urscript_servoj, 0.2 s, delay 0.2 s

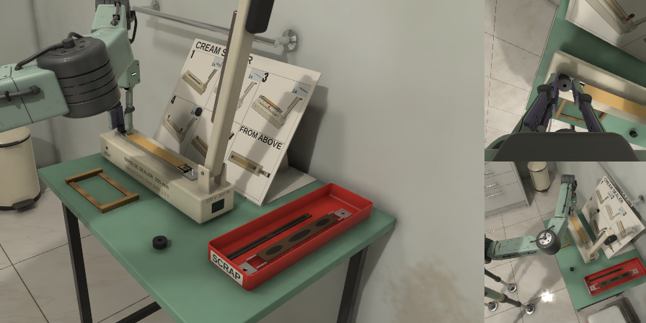R joints 51 102 -85 86 101 -95 36, 784 -71 100, 0 0 -100, -1 -100 0, 23. Torso joints 531. Base. Camera 11 -690 477, 83 33 -44, 39 -92 5
servoj([0.8948, 1.7756, -1.4895, 1.5033, 1.7688, -1.6637, 0.6357])
rq_move(206)
set_torso([0.531])
set_base([0.000, 0.000, 0.0000])

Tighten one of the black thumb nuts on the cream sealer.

servoj([0.8970, 1.8258, -1.5437, 1.5034, 1.8222, -1.6157, 1.5152])
rq_move(228)
set_base([0.000, 0.000, 0.0002])
